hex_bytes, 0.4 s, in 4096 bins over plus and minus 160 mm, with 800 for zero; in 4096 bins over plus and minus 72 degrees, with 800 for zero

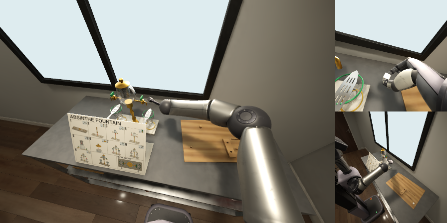R -30 484 490, -41 87 28, 56 0 83, 4, tips 13 28 104, 13 52 105, 5 37 54, -8 36 48. Base. Head 11 46. Camera 681, 0 72 70, 100 0 0

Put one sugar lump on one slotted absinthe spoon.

A0F6439FA8E285D69EFFF800800800800800800800800800800800800800800800800800
